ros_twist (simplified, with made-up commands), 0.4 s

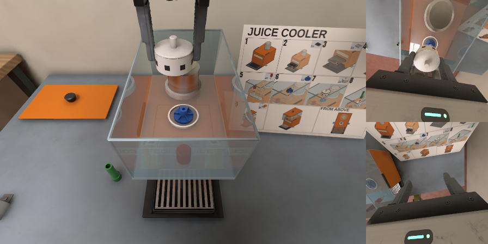R 369 -341 347, 16 0 -99, -1 -100 0, 80. L 364 14 314, -1 0 -100, 0 -100 0, 59. Base. Head 0 51. Camera 116 0 445, 63 0 -78, 0 -100 0

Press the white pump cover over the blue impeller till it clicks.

right_twist: {linear: {x: 0.000, y: 0.000, z: 0.000}, angular: {x: 0.00, y: 0.00, z: 0.00}}
right_gripper: {position: 0.080}
left_twist: {linear: {x: -0.004, y: -0.032, z: -0.171}, angular: {x: 0.00, y: 0.00, z: 0.00}}
left_gripper: {position: 0.046}
cmd_vel: {linear: {x: 0.000, y: 0.000}, angular: {z: 0.000}}
head: {pan: 0.00, tilt: 0.00}
